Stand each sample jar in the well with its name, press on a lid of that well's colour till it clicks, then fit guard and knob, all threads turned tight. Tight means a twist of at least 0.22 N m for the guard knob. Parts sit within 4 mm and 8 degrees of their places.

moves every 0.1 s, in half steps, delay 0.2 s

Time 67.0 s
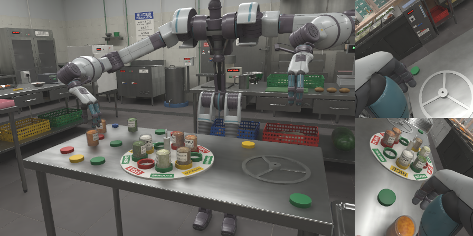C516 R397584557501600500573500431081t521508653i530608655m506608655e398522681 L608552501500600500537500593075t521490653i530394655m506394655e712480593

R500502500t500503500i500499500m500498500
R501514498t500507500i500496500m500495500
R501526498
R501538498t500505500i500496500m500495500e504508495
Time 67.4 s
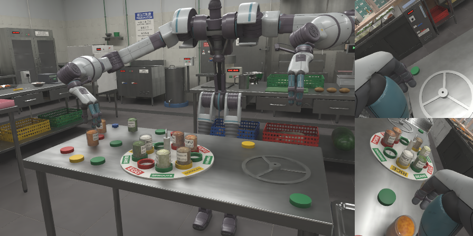C516 R397585557500600500573500431077t521510653i530607655m506607655e398522680 L608552501500600500537500593075t521490653i530394655m506394655e712480593

R501542498t500504500i500496500m500495500
R503542499i500496500m500495500
R502538501t500503500i500496500m500495500
R500526500t500503500i500496500m500495500
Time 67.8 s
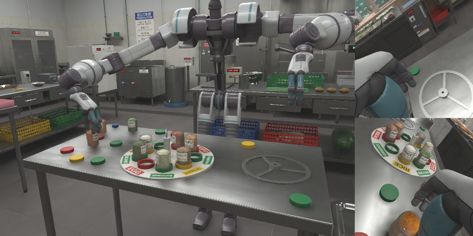C516 R398594557500600500573500431065t521516653i529602655m506600655e400525679 L608552501500600500537500593075t521490653i530394655m506394655e712480593

R500516500t500504500i500495500m500495500
R500510500t500504500i500495500m500495500
Rt500504500i500495500m500495500
Rt500504500i500494500m500495500
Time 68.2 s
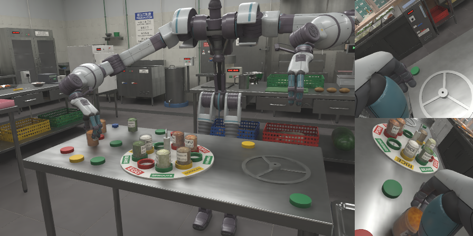C516 R398598557500600500573500431055t521520653i529596655m506594655e401527679 L608552501500600500537500593075t521490653i530394655m506394655e712480593

Rt500504500i500494500m500495500
Rt500499500i500494500m500499500
Rt500506499i500496499m500498499
Rt501520496i500488497m500494498
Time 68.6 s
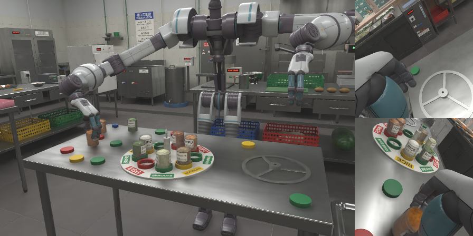C516 R398598557500600500573500431049t521521653i529591655m506590655e401527679 L608552501500600500537500593075t521490653i530394655m506394655e712480593

Rt503534492i500481495m500490497
R500496500t503536491i500479495m500489497
R505484498t504536490i500477494m500487496
R513468495500498500500
R532454486500496500500
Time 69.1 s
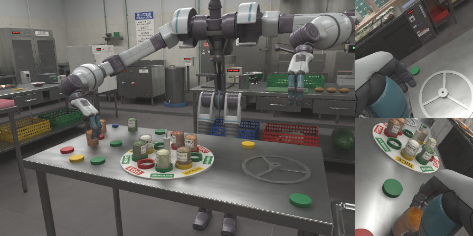C516 R398598557500600500573500431045t521524653i530590655m506589654e401527679 L608552501500600500537500593075t521490653i530394655m506394655e712480593

R554448475500494500500
R574450464500490500500
R587456459500488500500e503496462
R595460456500488500500
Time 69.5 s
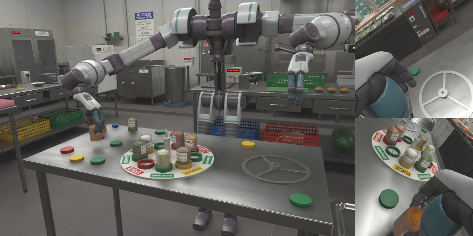C516 R406588553500600500575500434045t521525653i530590655m506589654e400525676 L608552501500600500537500593075t521490653i530394655m506394655e712480593

R595460456500488500500
R594462458501488498500
R594464458501488498500
R595462456500488500500
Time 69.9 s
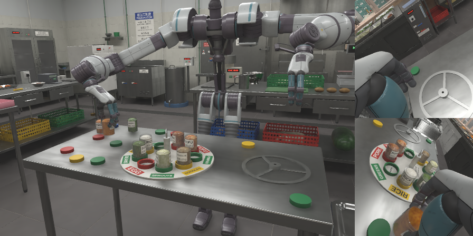C516 R426580544500600500581500441045t521525653i530590655m506589654e402526666 L608552501500600500537500593075t521490653i530394655m506394655e712480593

R595462456500488500500e517502440
R595462456498488499500e520498437
R594464458499488497500e524500434
R595462456501488498500
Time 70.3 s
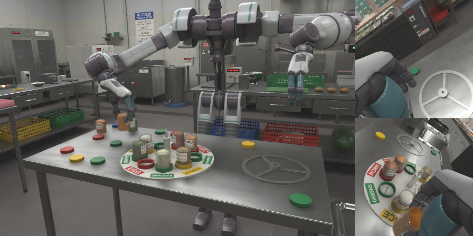C516 R445572535500600500586501448045t521525653i530590655m506589654e406527653 L608552501500600500537500593075t521490653i530394655m506394655e712480593

R596468458500488500500
R595466456498488499500
R597468457500488500500
R598474455500488500500
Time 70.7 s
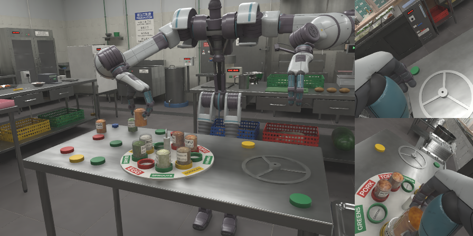C516 R466565526500600500590500456045t521525653i530590655m506589654e413527638 L608552501500600500537500593075t521490653i530394655m506394655e712480593

R599482456500488500500
R600492454498488499500e550496428
R599502456498488499500
R591516456498488499500
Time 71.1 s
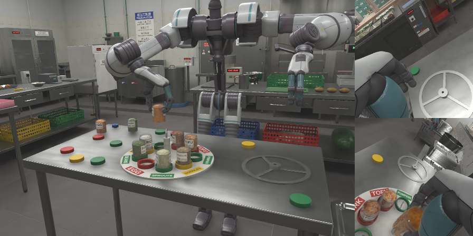C516 R486560517500600500593500464045t521525653i530590655m506589654e424527622 L608552501500600500537500593075t521490653i530394655m506394655e712480593

R584536462500490500500
R573556466500492500500
R562574472498492499500
R548588479498494499500
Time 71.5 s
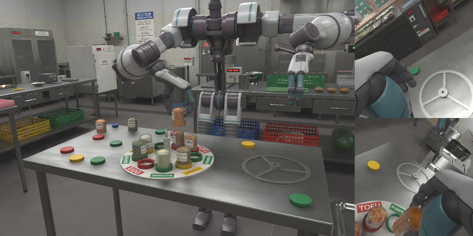C516 R505566508500600500596500472045t521525653i530590655m506589654e436530611 L608552501500600500537500593075t521490653i530394655m506394655e712480593

R534586486498496499500
R521568492e524520495
R508548497
R501522498
